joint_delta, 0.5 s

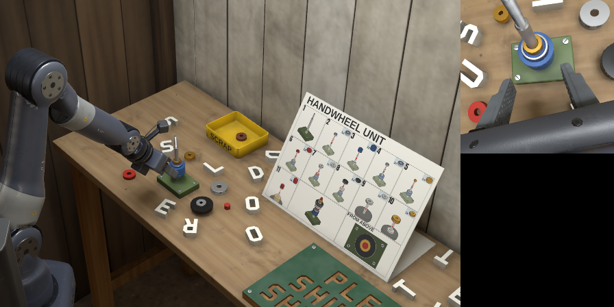R joints 43 28 110 0 5 0, 411 -330 902, 44 -41 -80, -68 -73 0, 57. Torso joints 458. Base. Camera -1140 -375 2153, 79 -6 -61, -8 -100 0

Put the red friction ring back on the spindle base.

R423540388504758497492 B500500500
